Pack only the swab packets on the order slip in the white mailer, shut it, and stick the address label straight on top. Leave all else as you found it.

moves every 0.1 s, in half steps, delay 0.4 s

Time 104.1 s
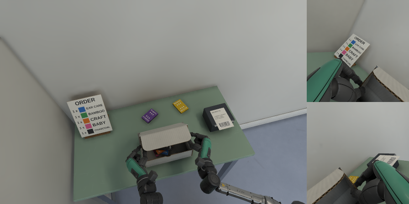C554 R527700347440538571572485568000t518536624i516554626m506545563r490542556l478542551e614707266 L473701333522538590595514471000t517465625i517446626m506455563r490457556l478458551e469729210

Rt497484500i498522497m500499507r500499504l500499502 Lt499512500i497479499m500502507r500502506l500501503
Rt498486500i499521495m500498505r500497504l500499504 Lt499516500i498477496m500501507r500501505l501502505
Rt499493500i500512498m500500506r500498505l500499503 L500500500t499516500i499485498m500500505
Rt500499500i500501501m500500505r500499505l501497504 Lt500509500i500494500m500500504r500500502l500500502
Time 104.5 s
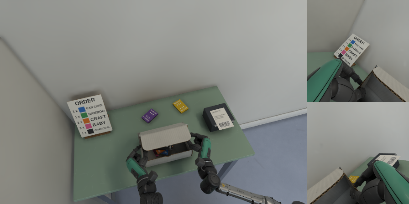C554 R527700346440538570571485569002t518533624i516555627m506545563r490542556l478542551e614707266 L473701333523538590595514470003t516468625i517444627m506455563r490457556l478458551e468729210

Rt500501500l501498503 Lt500503500i500500502m500500503r500500502l500500502
Rl501500504 Lr500500502
Ri500498501r500500502l500500502 Li500501500r500500502
Ll500500502
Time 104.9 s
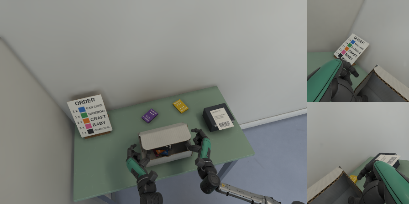C554 R526700346440538570571485569026t515519624i515577624m506543571r490540562l478540555e614707266 L473701333523538590594514470032t515485625i515420624m506457571r490459562l479460556e468729210

Lr500500501
R502498498 Lr500501501l501500501
R503498493 L499498496
R506500485 L500498486r500501501
R512500472 L502500471e491504477
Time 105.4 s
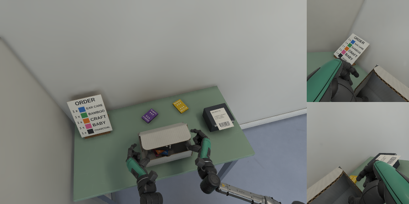C554 R526700346440538570571485569024t515520624i515574626m507543574r490540566l479539559e614707266 L473701333523538590594514470032t515486625i515421625m506457574r490459565l478460559e468729210

R521500465 L500500460e487504467
R533500461 L493498454e488502459
R540500470498496498500 L481496454500500502500e484498456
R542500484495488497500 L468498458e475494453
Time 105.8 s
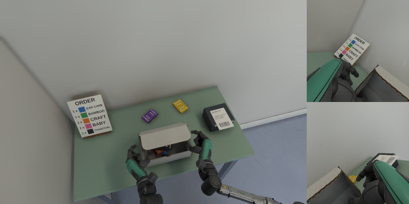C554 R527700344440538570571485569023t515520624i515573626m507543574r490540566l479539559e615707265 L473701331523538590595514470033t515486625i515420625m506457574r490460566l479460559e468729209

R532502497495478491500 L461500469e474492461
R516504512492466483500 L465500485e480492475
R501504520487456480500 L477500493e488496488
R493504523485452478500 Le495498497
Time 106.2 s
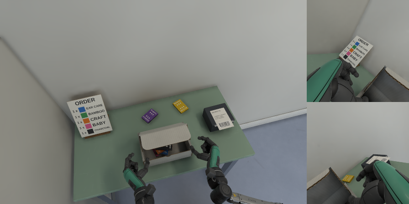C554 R535700337438539568569485571023t515520624i515573626m507543574r490540566l479539559e623708262 L470701321522538590594514470033t515486625i515420625m506457574r490460566l479460559e465729200

R491504523487452480500
R489502524487456482500
R489504522487458482500
R489502520489460481500 L500500500
